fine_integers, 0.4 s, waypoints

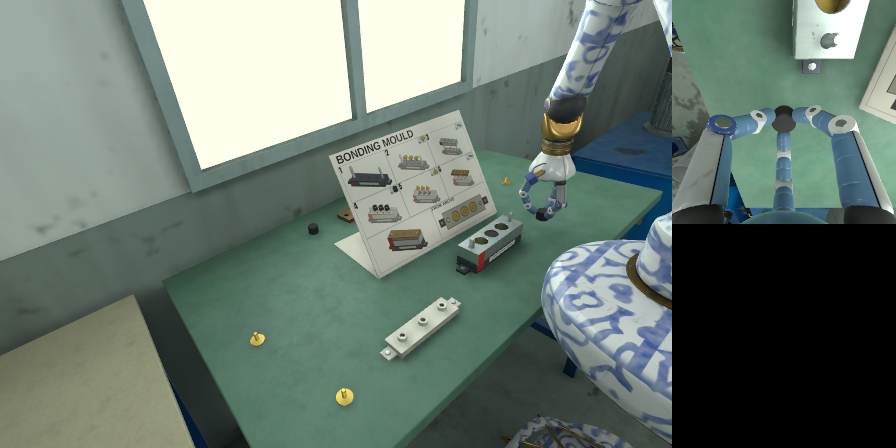R 370 -203 885, 0 1 -100, 87 -50 0, 24, tips 0 -20 146, 18 9 146, -18 10 146. Base. Camera 21 616 1375, 72 -46 -52, -59 -80 -12
36985,-20338,88453,-27141,-15717,-22,2433,0,-2003,14570,1750,943,14592,-1801,997,14610,0,0,0

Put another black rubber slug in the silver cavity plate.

38462,-12162,93950,-27105,-15717,21,971,0,-1590,14404,1094,626,14247,-1114,620,14262,9,2,-5
